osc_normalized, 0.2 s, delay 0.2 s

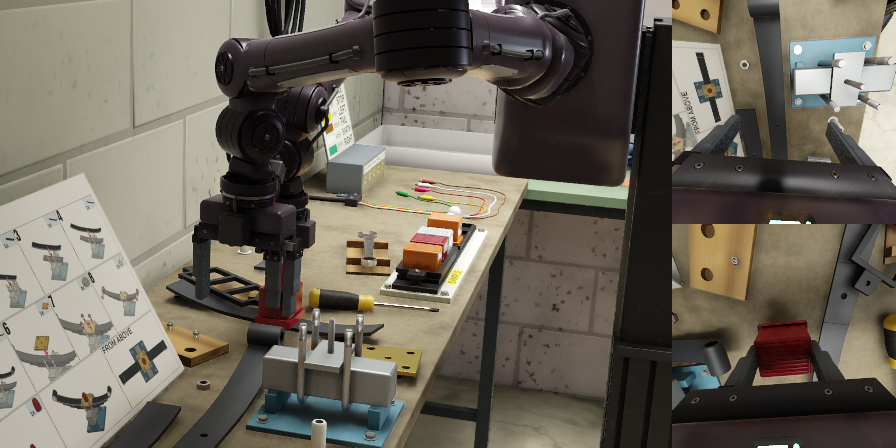R 429 92 85, 0 -1 -100, -3 -100 1, 62. L 395 354 164, 0 0 -100, -99 14 0, 110. Base. Camera -37 1607 609, 24 -94 -25, -96 -26 5

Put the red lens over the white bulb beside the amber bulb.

[-0.049, -0.225, 0.107, 0.002, -0.004, -0.160, -0.08, 0.000, -0.002, 0.001, 0.000, 0.000, 0.000, -1.00, 0.000, 0.000, 0.000]
